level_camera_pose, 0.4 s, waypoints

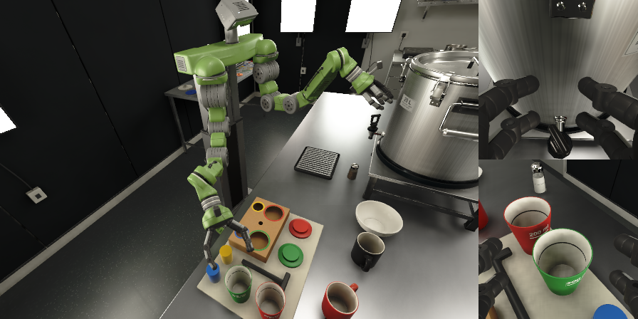R -69 601 330, 37 50 -79, -91 0 -42, 98, tips 18 -57 147, 18 57 147, -18 57 147, -18 -57 147. L 555 384 827, 71 57 -41, -50 0 -86, 33, tips 18 25 146, 18 -25 147, -18 -25 147, -18 25 147. Base. Camera 751, -5 60 79, 100 8 0
R483650333537550421409500458098t500500500i500500500m500500500r500500500 L639596457571557459450500414033t500500500i500500500m500500500r500500500 B500500500

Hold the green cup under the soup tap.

R481653332536550421409500459098t500500501 L639596457571557459450500414034i500500499m500500499r500500499
